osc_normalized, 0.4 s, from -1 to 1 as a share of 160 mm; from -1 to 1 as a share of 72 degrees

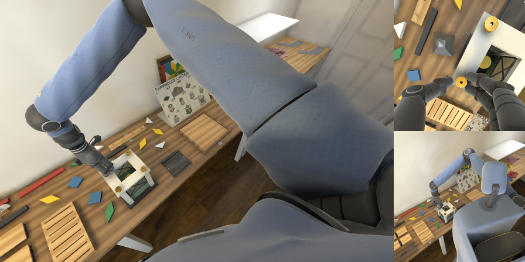R 622 228 208, 1 -1 -100, -70 -71 0, 26, tips 0 -25 176, 15 23 178, -15 24 178. Base. Camera 129 -32 903, 58 -26 -77, -40 -91 0

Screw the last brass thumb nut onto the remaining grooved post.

[-0.013, 0.006, 0.002, -0.005, 0.009, 0.630, 0.66, 0.000, 0.000, 0.000, 0.000, 0.000, 0.000, 0.000, 0.000, 0.000, 0.000, 0.000, 0.000]
